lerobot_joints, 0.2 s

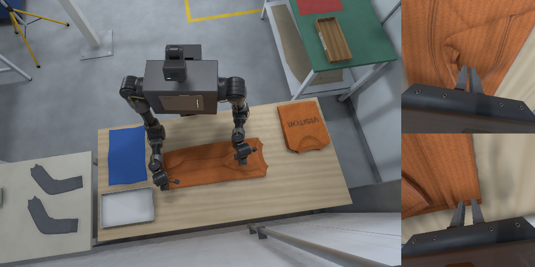R joints 14 -8 -7 93 -21 -109 -71, 486 -135 48, 2 0 -100, 99 16 1, 16. L joints -13 11 -1 125 28 -110 77, 323 337 50, 6 1 -100, 98 16 6, 8. Torso joints 795. Base. Camera 660 162 1590, -32 -6 -95, -3 100 -5
{"right_j1.pos": 14.1, "right_j2.pos": -8.4, "right_j3.pos": -7.1, "right_j4.pos": 93.5, "right_j5.pos": -20.7, "right_j6.pos": -108.9, "right_j7.pos": -70.7, "right_grip.pos": 15, "left_j1.pos": -12.7, "left_j2.pos": 10.8, "left_j3.pos": -1.1, "left_j4.pos": 124.8, "left_j5.pos": 27.9, "left_j6.pos": -110.2, "left_j7.pos": 77.2, "left_grip.pos": 7, "t1.pos": 795.3, "forward.pos": 0.0, "left.pos": 0.0, "turn_left.pos": 0.0}

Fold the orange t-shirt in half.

{"right_j1.pos": 15.5, "right_j2.pos": -8.3, "right_j3.pos": -7.5, "right_j4.pos": 91.5, "right_j5.pos": -20.6, "right_j6.pos": -107.4, "right_j7.pos": -70.2, "right_grip.pos": 9, "left_j1.pos": -10.8, "left_j2.pos": 10.4, "left_j3.pos": -1.4, "left_j4.pos": 122.4, "left_j5.pos": 27.7, "left_j6.pos": -110.3, "left_j7.pos": 77.0, "left_grip.pos": 8, "t1.pos": 795.3, "forward.pos": 0.1, "left.pos": 0.0, "turn_left.pos": 0.0}
